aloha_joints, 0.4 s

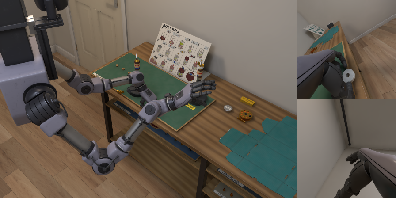R joints 26 14 111 138 30 -136, 684 -318 495, 92 -36 -18, 16 -9 98, 96, tips 15 -12 123, 26 105 124, 5 106 125, -16 106 122, -40 102 103. L joints 33 -1 56 34 -71 -62, 598 159 17, -4 -5 -100, -54 84 -2, 27, tips 16 -17 108, 23 -75 110, 5 -43 74, -11 -40 66, -27 -37 60. Torso joints 491. Base. Camera 94 -1194 1369, 26 71 -66, 93 -36 -1
[0.579, -0.019, 0.969, 0.593, -1.244, -1.076, 0.28, 0.016, -0.017, 0.108, 0.023, -0.075, 0.110, 0.005, -0.043, 0.074, -0.011, -0.040, 0.066, -0.027, -0.037, 0.060, 0.451, 0.250, 1.929, 2.407, 0.527, -2.369, 1.00, 0.015, -0.012, 0.123, 0.026, 0.105, 0.124, 0.005, 0.106, 0.125, -0.016, 0.106, 0.122, -0.040, 0.102, 0.103, 0.491, 0.000, 0.000, 0.000]

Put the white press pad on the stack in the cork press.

[0.586, -0.019, 0.935, 0.598, -1.221, -1.093, 0.28, 0.016, -0.017, 0.108, 0.024, -0.075, 0.110, 0.005, -0.043, 0.073, -0.012, -0.040, 0.065, -0.027, -0.038, 0.059, 0.451, 0.250, 1.929, 2.407, 0.527, -2.369, 1.00, 0.015, -0.012, 0.123, 0.026, 0.105, 0.124, 0.005, 0.106, 0.125, -0.016, 0.106, 0.122, -0.040, 0.102, 0.103, 0.491, 0.000, 0.000, 0.000]
